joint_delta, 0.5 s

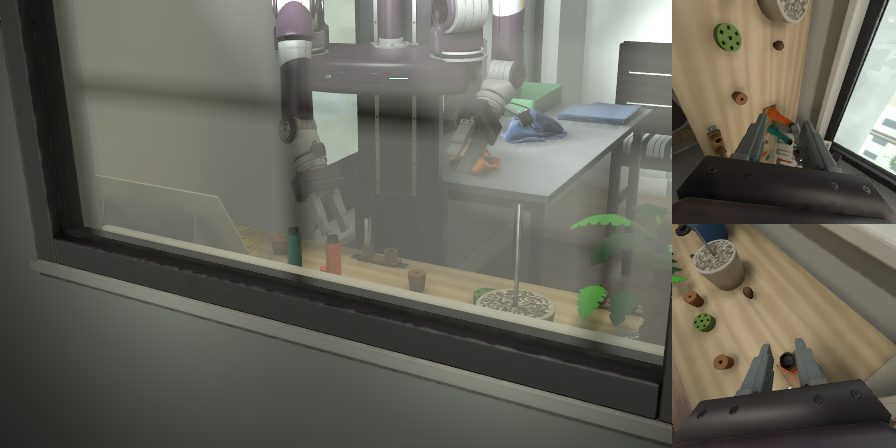R joints -17 37 74 52 137 28 17, 492 22 168, 46 48 -75, 72 -69 0, 32. L joints 45 -9 90 99 -71 -48 -89, 334 242 275, 67 -32 -67, 61 -28 74, 46. Torso joints 973. Base. Camera 2035 540 766, -89 -30 -34, -30 95 -3

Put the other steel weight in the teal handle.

R520391533614399541490510
